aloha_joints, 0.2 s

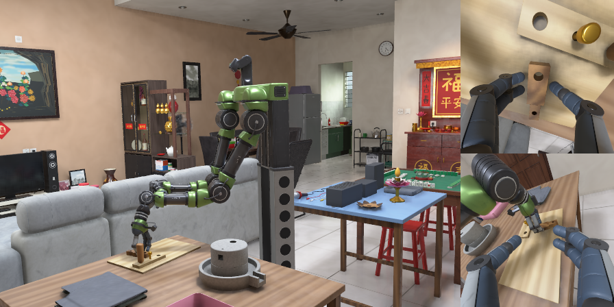R joints 0 8 88 -92 98 -144, 563 4 988, 44 82 -37, 74 -57 -36, 50, tips 0 -34 146, 12 33 147, -12 33 147. L joints -8 23 70 -33 -74 -118, 641 194 839, -3 -3 -100, 64 76 -4, 38, tips 0 28 146, 12 -28 147, -12 -27 147. Torso joints 673. Base. Camera 776 2094 1502, -29 -95 -12, -96 29 -3
[-0.141, 0.399, 1.228, -0.570, -1.288, -2.064, 0.30, 0.000, 0.028, 0.146, 0.012, -0.028, 0.147, -0.012, -0.027, 0.147, -0.007, 0.138, 1.535, -1.612, 1.705, -2.508, 0.39, 0.000, -0.034, 0.146, 0.012, 0.033, 0.147, -0.012, 0.033, 0.147, 0.673, 0.000, 0.000, 0.000]

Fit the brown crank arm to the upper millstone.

[-0.141, 0.400, 1.203, -0.576, -1.264, -2.049, 0.23, 0.000, 0.023, 0.146, 0.012, -0.023, 0.147, -0.012, -0.022, 0.147, -0.007, 0.138, 1.536, -1.612, 1.705, -2.508, 0.39, 0.000, -0.034, 0.146, 0.012, 0.033, 0.147, -0.012, 0.033, 0.147, 0.673, 0.000, 0.000, 0.000]
